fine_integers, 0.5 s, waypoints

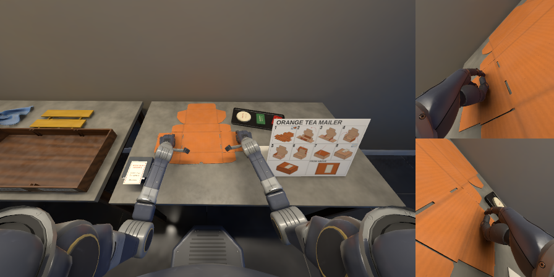R 628 -203 794, 29 -14 -95, 96 7 28, 0, tips 33 78 94, 29 112 120, 5 40 64, -9 37 59, -22 37 54. L 598 222 795, 27 17 -95, -96 -7 -28, 0, tips 32 -78 95, 29 -111 121, 5 -40 64, -10 -38 59, -22 -38 54. Base. Head 0 52. Camera 108 0 1483, 62 0 -78, 0 -100 0
62826,-20313,79391,19544,20448,1432,0,3307,7786,9421,2929,11207,12027,525,4045,6402,-949,3722,5909,-2169,3731,5440,59761,22214,79513,-20896,19032,-1167,0,3236,-7782,9483,2862,-11126,12087,543,-4009,6418,-977,-3753,5890,-2222,-3781,5426,0,0,0,1,8992

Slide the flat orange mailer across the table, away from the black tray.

65876,-18529,80432,19972,20112,1301,0,3325,7813,9454,2861,10886,12185,526,3963,6383,-952,3729,5901,-2137,3743,5442,64376,25507,80637,-20508,19475,-1266,0,3228,-7776,9481,2877,-10934,12172,534,-4069,6367,-960,-3778,5818,-2192,-3778,5502,-19,6,-1,-1,8992
